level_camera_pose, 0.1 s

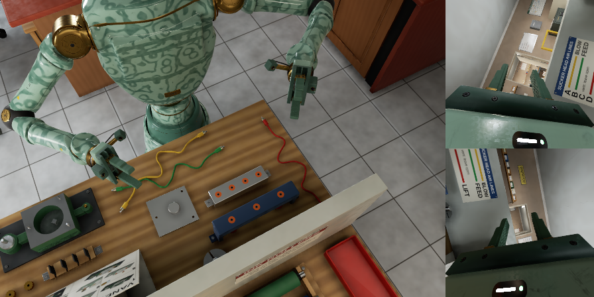R -249 884 374, 79 -29 -55, -15 -95 28, 48. L 166 772 513, -20 -29 -94, -3 96 -28, 48. Base. Camera 1185, -2 89 46, 100 2 0
R438721344579471445485405528048 L542693378480471406497596472048 B500500500

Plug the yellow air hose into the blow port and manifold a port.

R437727341577480439494403524048 L539701374486478404488597480048
